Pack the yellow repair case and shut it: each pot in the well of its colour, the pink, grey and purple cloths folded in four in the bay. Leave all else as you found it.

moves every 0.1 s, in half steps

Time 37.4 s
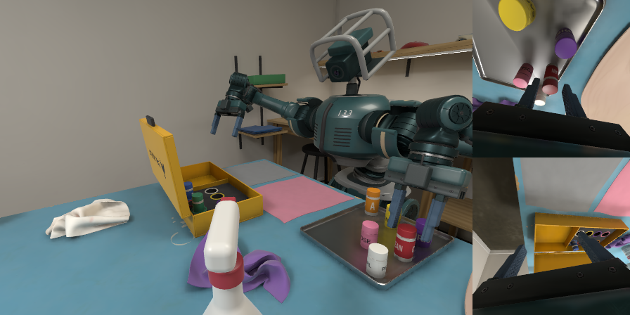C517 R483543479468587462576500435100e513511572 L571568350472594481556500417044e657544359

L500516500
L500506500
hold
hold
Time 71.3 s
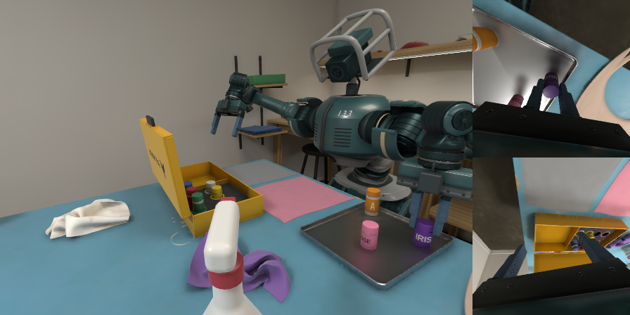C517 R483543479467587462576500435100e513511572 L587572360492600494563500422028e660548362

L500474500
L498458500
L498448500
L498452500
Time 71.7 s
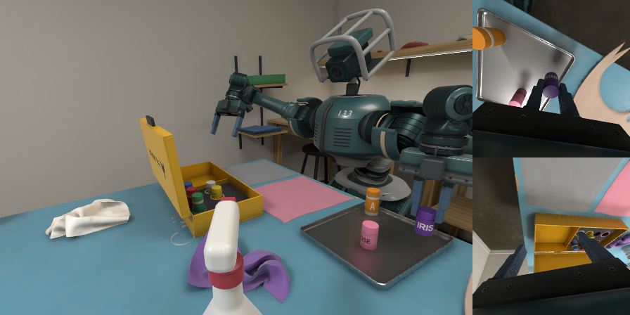C517 R483543479467587462576500435100e513511572 L587564360492599494563500422028e657545360

L496464501
L496472501
Re500500502 L496472501e495476497
L496472501e497472497
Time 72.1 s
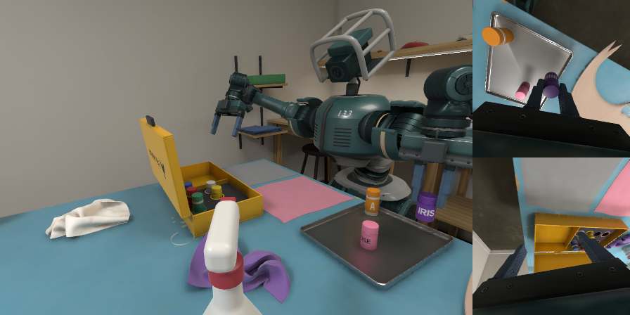C517 R483543479467587462576500435100e513511572 L586557360492599494563500422028e655541359

Re502496500 L481474508e484470492
L456478521498502500500
L432486532500504500500
L416490536500506502500
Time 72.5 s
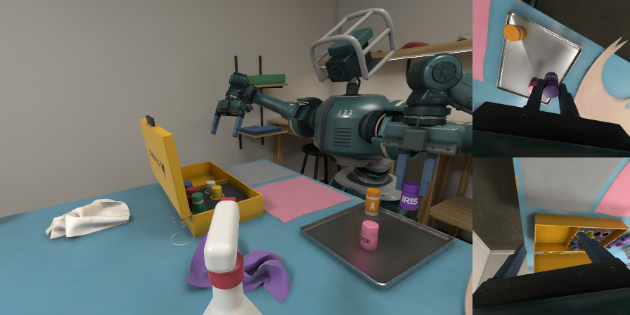C517 R483543479468587462576500435100e513511572 L578552364492599493562500421028e647534355

L413498539500506502500
L411502539500506500500
L411502539500506500500
L411502539
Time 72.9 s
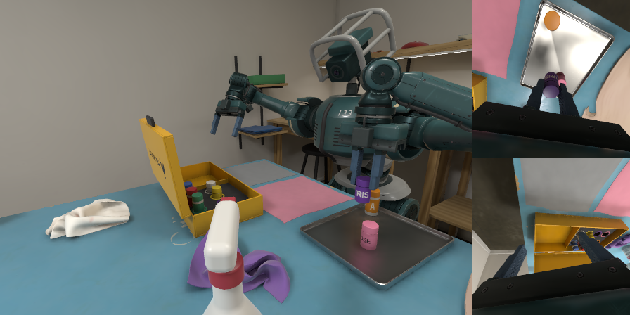C517 R483543479467587462576500435100e513511572 L561552372492600494559500419028e627528352

L411500539500504502500
L413500539500506502500
L413502541499506502500
L411502541498506500500e412476521
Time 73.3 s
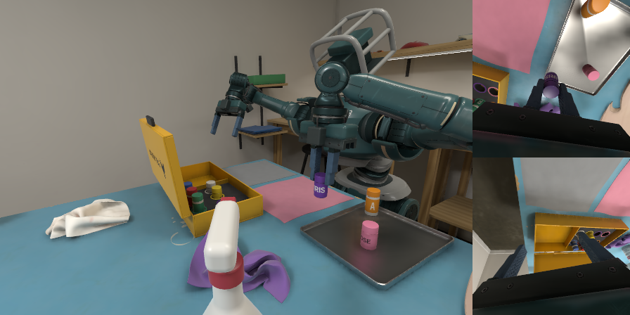C517 R483543479467587462576500435100e513511572 L540553382492599494555500417028e607524353

L413500539500506500500
L413500539500504502500
L413502539500504502500
L413502539500506502500
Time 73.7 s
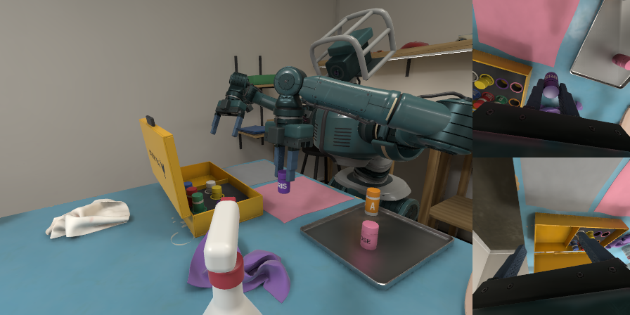C517 R483543479467587462576500435100e513511572 L521553391492600495552500415028e589521360

L413500539500506502500
L413500539499504502500
L411500539498506500500
L411500539500506500500
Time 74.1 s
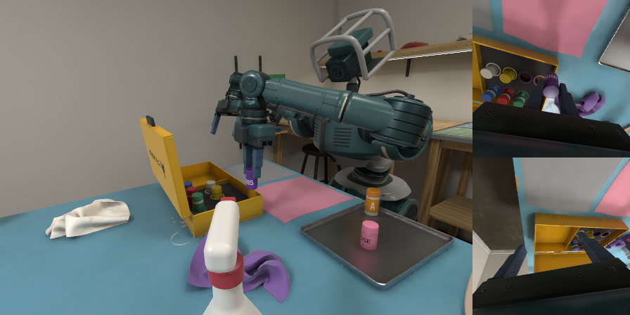C517 R483543479467587462576500435100e513511572 L502553400492600495549500413028e572519371

L416504538500506502500
L429510531
L446520523499504502500
L468532512
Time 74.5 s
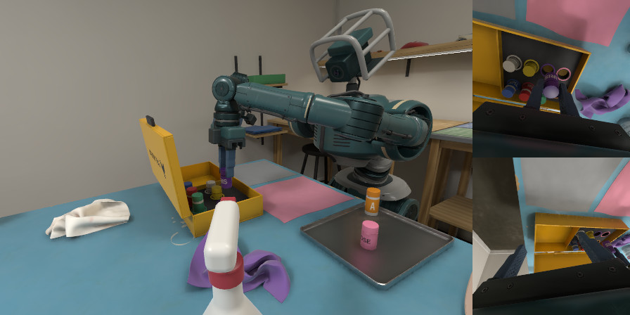C517 R483543479467587462576500435100e513511572 L487555407491599495546500411028e560519384

L485540506500500500500
L496540501
L500534500
L500522498
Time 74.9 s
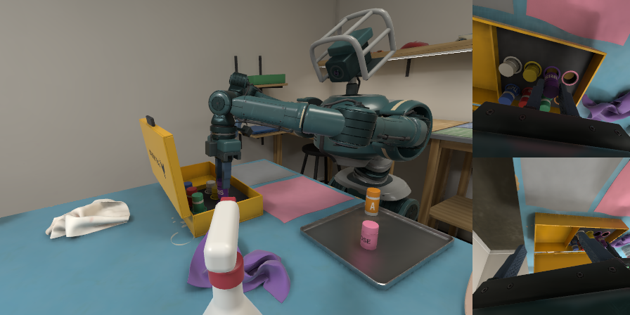C517 R483543479467587462576500435100e513511572 L485563408491599495546500411028e559523384

L500512498
L502504500
hold
L500500500
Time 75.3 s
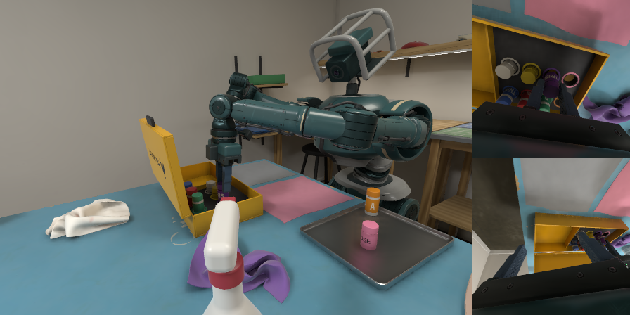C517 R483543479467587462576500435100e513511572 L485565408491599495546500411028e559524384

hold
L500502500
L500506500
L500510500
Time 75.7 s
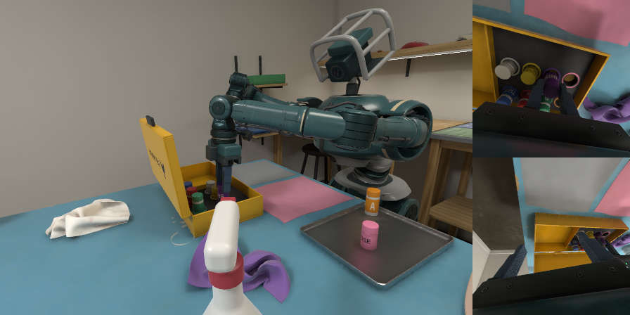C517 R483543479467587462576500435100e513511572 L485566408491599495546500411028e559524384

L500512500
L500512500
L502512500
L502514500
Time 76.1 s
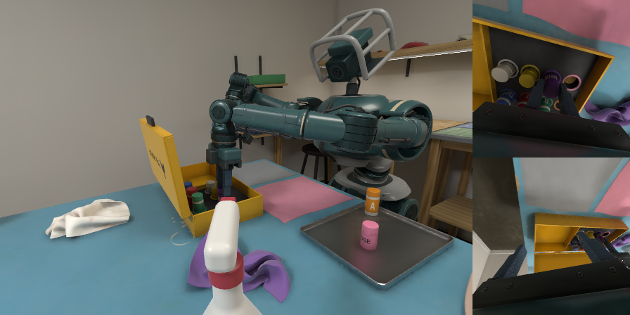C517 R483543479467587462576500435100e513511572 L485568408491599495546500411028e559526383

L500516500
L500516500
L500512500
L500508500
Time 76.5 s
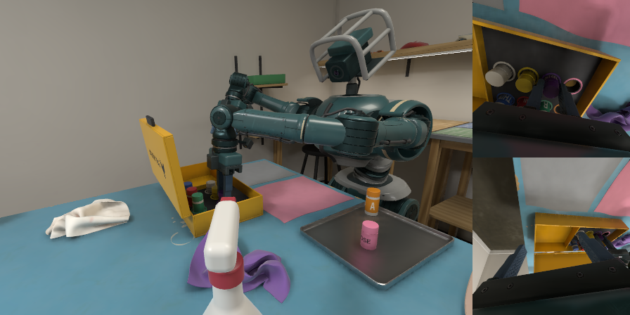C517 R483543479467587462576500435100e513511572 L485571408491599495546500411028e559527383

hold
hold
hold
L500500500500500500510
L500500500500500500507
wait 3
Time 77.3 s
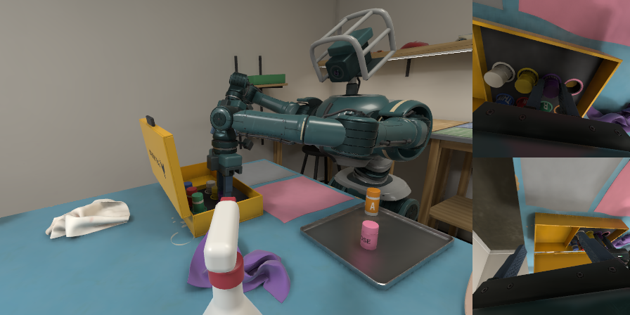C517 R483543479467587462576500435100e513511572 L485572408491599495546500411029e559527383

hold
hold
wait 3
L500488500
L500476500
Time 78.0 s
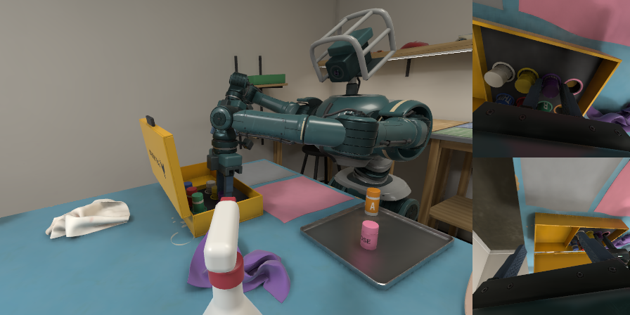C517 R483543479468587462576500435100e513511572 L485571408491599495546500411035e559527383

L500460500
L502448500
L513444493500494500500
L529450483502488500500
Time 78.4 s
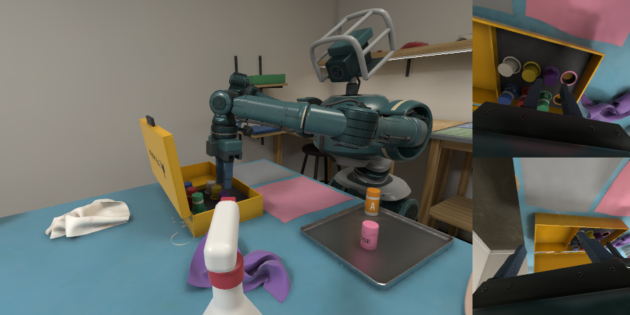C517 R483543480467587462576500435100e513511572 L486561407491599495547500412035e560522383

L550470468502478500500
L568488457501470498511
L579498451503464497500
L581500450503464497500
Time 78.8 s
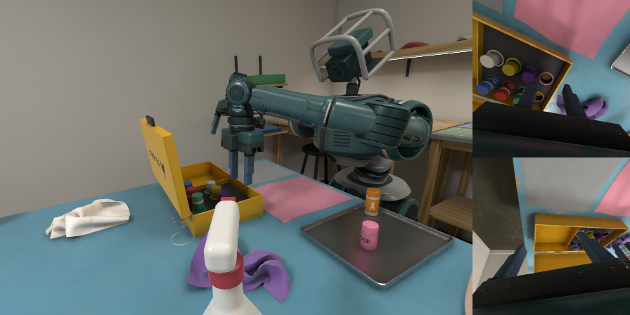C517 R483543479468587462576500435100e513511572 L499557399493600495564501423046e570521372

L581500450503464497500e575502443
L581500452503464497500e571498453
L581500452503464497500
L581502450503464497500
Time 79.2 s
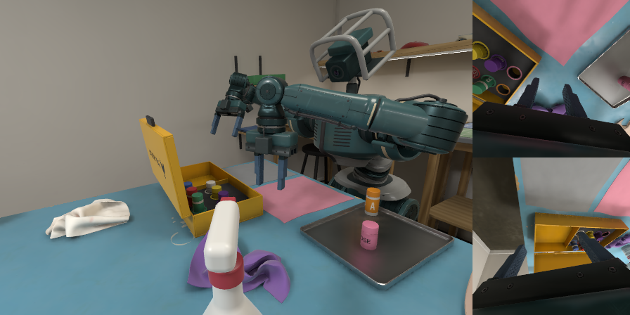C517 R483543479468587462576500435100e513511573 L517557388495600496582502443046e586522361

L581500450503466497500
L581500452503466497500
L581500452503464497500
L579500451501464498500
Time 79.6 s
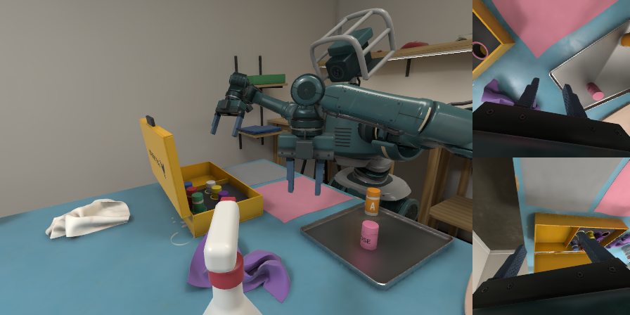C517 R483543479468587462576500435100e513511572 L534557377497600498594502467046e603524354

L581500450501464498500
L581500452503466497500
L579500453503466497500
L577504453503466497500
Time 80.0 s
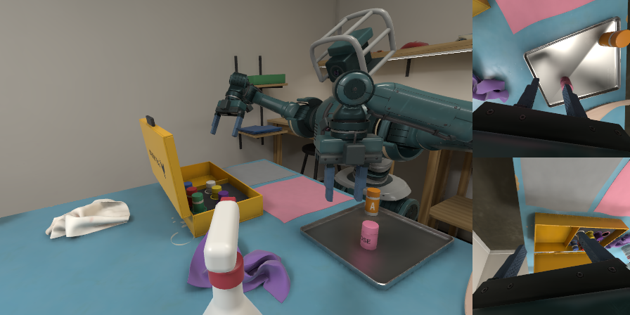C517 R483543479468587462576500435100e513511572 L551557366499600499600501492046e621528351

L559518464501474498500
L542534476501482498500
L520546489
L507550496
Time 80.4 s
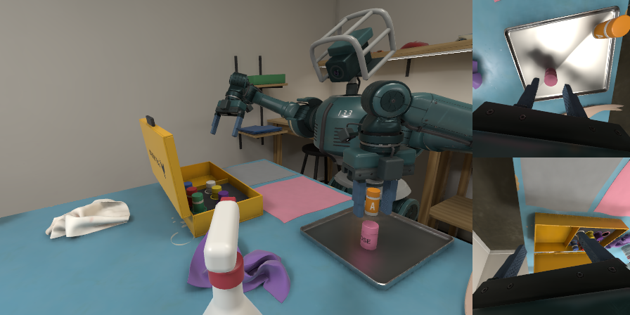C517 R483543479468587462576500435100e513511572 L560563361500600500600500507046e632532352

L500544498
L500534500
L500524500
L500516500
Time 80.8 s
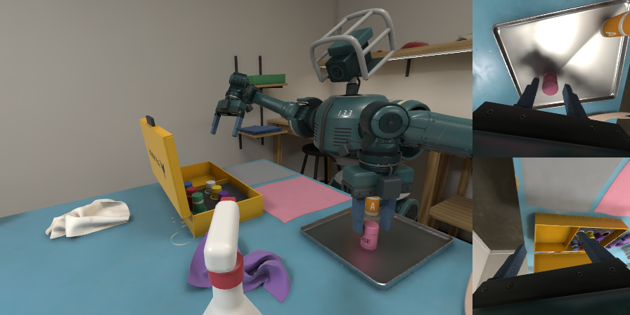C517 R483543479467587462576500435100e513511572 L560571361500600500600500507046e633534352

hold
L500502500500498500500
L500500500500498500494
hold
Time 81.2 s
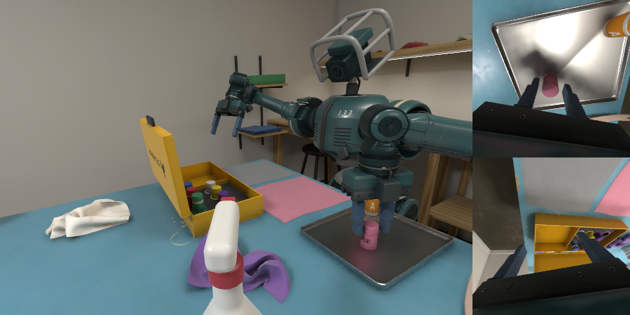C517 R483543479467587462576500435100e513511572 L560572361500600500600500507045e633534352

L500500500500500500494
hold
L500498500500500500494
hold
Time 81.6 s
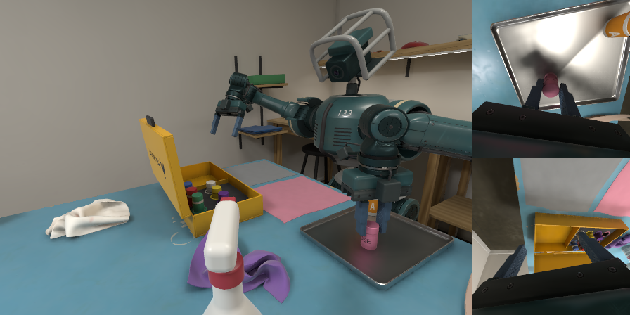C517 R483543479467587462576500435100e513511572 L560572361500600500600500507029e633534352

L500500500500500500494
hold
L500500500500500500494
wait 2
L500490500
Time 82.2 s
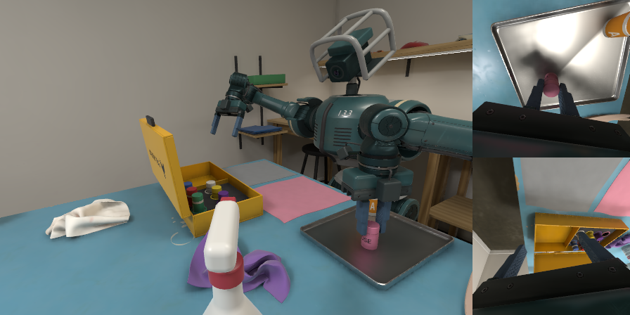C517 R483543479467587462576500435100e513511572 L560572361500600500600500507028e633534352

L500476500
L498460500
L498448500e490478500
L493438504e479478499
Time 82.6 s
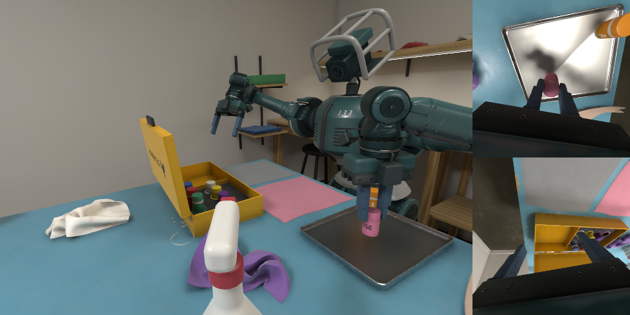C517 R483543479467587462576500435100e513511572 L560563361500600500600500507028e632532352

L483436508e471476499
L462456521e448480498
L439476531e434480499
L427494538e427478503
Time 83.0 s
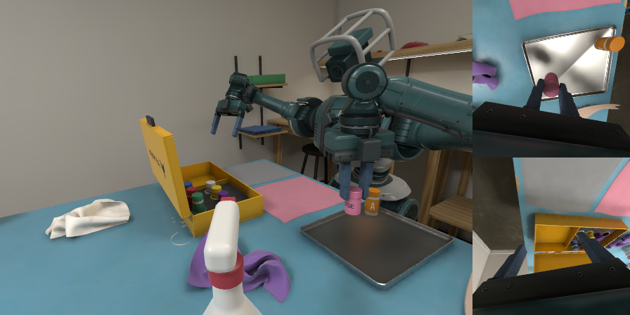C517 R483543479467587462576500435100e513511572 L553555365500600500600500507028e621527351

L421498539
L417500542
L417502542
L417502542
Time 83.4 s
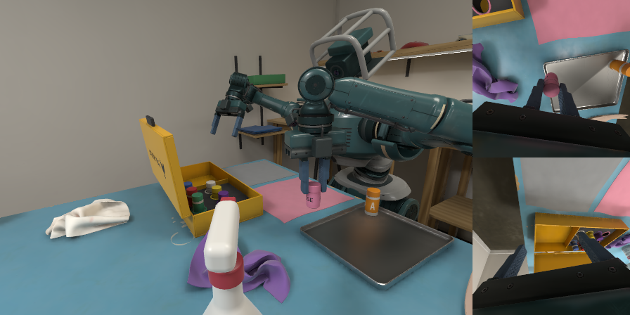C517 R483543479467587462576500435100e513511572 L533554375501600500600499508028e604523354

L417502542
L419502542
L417502542
L417500542
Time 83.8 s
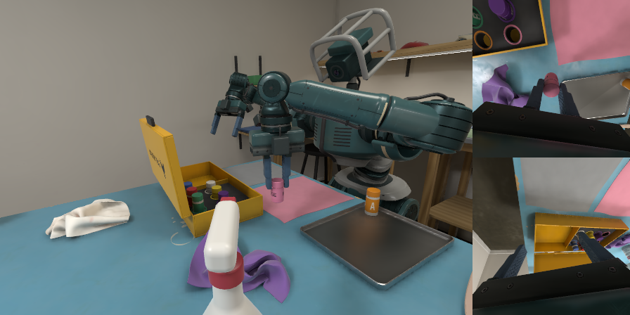C517 R483543479467587462576500435100e513511572 L515555384501600500600499508028e586521361

L419500542
L419502542
L419504542
L427504538
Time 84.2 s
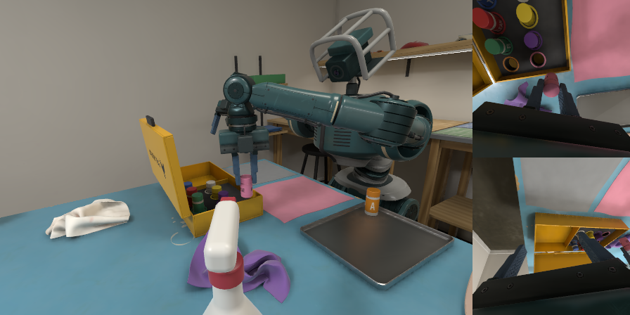C517 R483543479467587462576500435100e513511572 L498555394501600500600499507028e570520373

L437508531
L457520520
L476532512
L491536504
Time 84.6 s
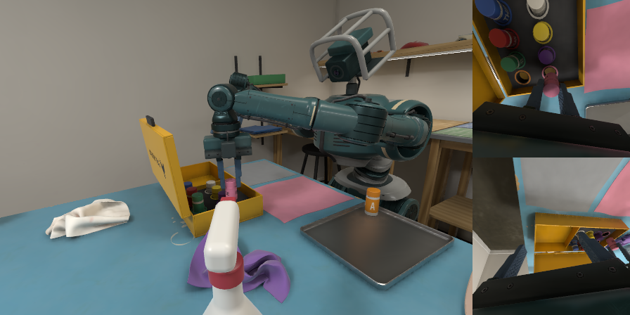C517 R483543479467587462576500435100e513511572 L491559398500600500600500508028e562521381

L498534500
L500526498
L500516500
L500508500
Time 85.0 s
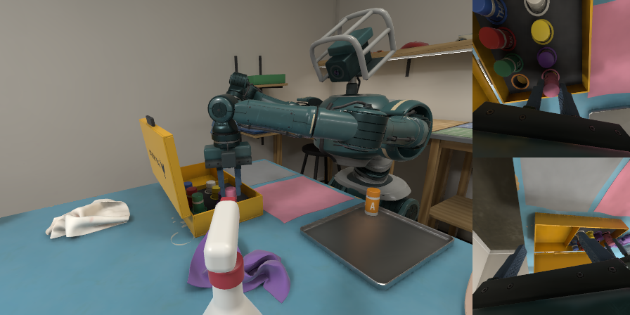C517 R483543479467587462576500435100e513511572 L490565398500600500600500507028e562524380

hold
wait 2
L500502500
L500508498
L500512498
